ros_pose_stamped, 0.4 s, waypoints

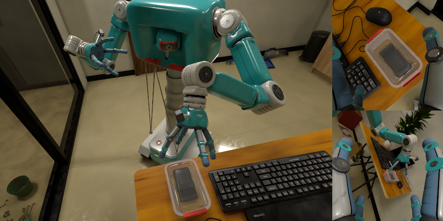R 364 -72 249, -11 99 -7, 99 11 9, 126, tips 0 -73 123, 72 0 123, 0 72 123, -72 0 123. L 550 362 148, 61 23 -76, 63 -73 29, 126, tips 0 73 123, 96 0 109, 0 -73 123, -96 0 109. Camera 804 476 565, -60 -43 -67, -54 84 -4
right_pose: {position: {x: 0.3644, y: -0.0723, z: 0.2486}, orientation: {x: -0.465, y: -0.565, z: -0.477, w: 0.487}}
right_gripper: {position: 0.1261}
right_thumb: {thumb_x: 0.0000, thumb_y: -0.0725, thumb_z: 0.1232}
right_index: {index_x: 0.0724, index_y: 0.0000, index_z: 0.1233}
right_middle: {middle_x: 0.0000, middle_y: 0.0724, middle_z: 0.1233}
right_ring: {ring_x: -0.0724, ring_y: 0.0000, ring_z: 0.1233}
left_pose: {position: {x: 0.5497, y: 0.3617, z: 0.1485}, orientation: {x: 0.861, y: 0.370, z: 0.349, w: 0.018}}
left_gripper: {position: 0.1261}
left_thumb: {thumb_x: 0.0000, thumb_y: 0.0726, thumb_z: 0.1232}
left_index: {index_x: 0.0958, index_y: 0.0000, index_z: 0.1089}
left_middle: {middle_x: 0.0000, middle_y: -0.0728, middle_z: 0.1231}
left_ring: {ring_x: -0.0958, ring_y: 0.0000, ring_z: 0.1089}

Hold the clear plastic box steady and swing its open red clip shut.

right_pose: {position: {x: 0.3644, y: -0.0724, z: 0.2486}, orientation: {x: -0.465, y: -0.565, z: -0.477, w: 0.487}}
left_pose: {position: {x: 0.5594, y: 0.3547, z: 0.0569}, orientation: {x: 0.909, y: 0.382, z: 0.161, w: -0.036}}
left_thumb: {thumb_x: 0.0000, thumb_y: 0.0727, thumb_z: 0.1231}
left_index: {index_x: 0.0961, index_y: 0.0000, index_z: 0.1087}
left_ring: {ring_x: -0.0961, ring_y: 0.0000, ring_z: 0.1087}
